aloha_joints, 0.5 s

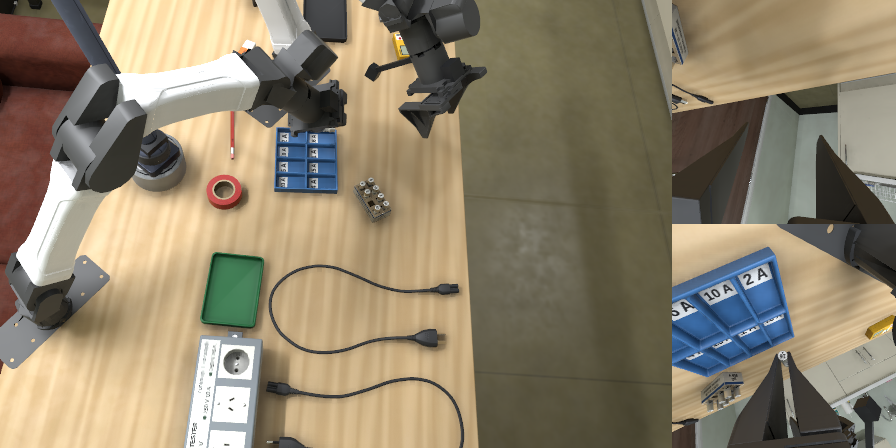R joints 77 37 75 32 100 41, 183 231 60, 30 52 -80, -59 76 27, 9. L joints -17 -23 134 27 75 -16, 354 359 109, 69 -5 -72, 7 100 0, 75. Camera 526 -283 942, -20 39 -90, 78 61 9
[-0.304, -0.393, 2.331, 0.475, 1.311, -0.278, 1.00, 1.346, 0.641, 1.317, 0.557, 1.748, 0.711, 0.12]

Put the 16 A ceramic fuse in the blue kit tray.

[-0.316, -0.387, 2.325, 0.476, 1.307, -0.278, 1.00, 1.383, 0.670, 1.297, 0.544, 1.780, 0.673, 0.06]
